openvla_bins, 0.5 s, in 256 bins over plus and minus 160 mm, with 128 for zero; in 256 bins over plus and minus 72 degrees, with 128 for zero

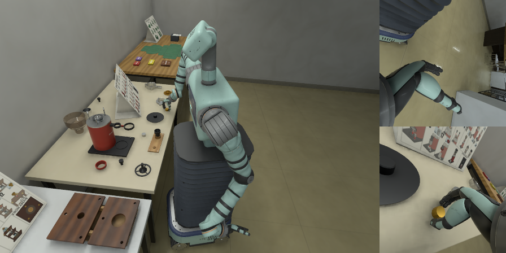R -184 -141 1616, -5 78 62, -75 -44 50, 41, tips 13 14 104, 18 67 106, 4 68 105. L 275 508 966, 95 17 -24, -18 -32 -93, 81, tips 13 10 103, 18 -89 104, 3 -90 105. Base. Camera 1633, 5 -78 -62

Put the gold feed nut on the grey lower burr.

128 128 128 128 128 128 87 128 131 128 128 123 128 128 121 128 128 128 128 128 128 128 255 128 128 128 128 128 128 128 128 128 128 128 128
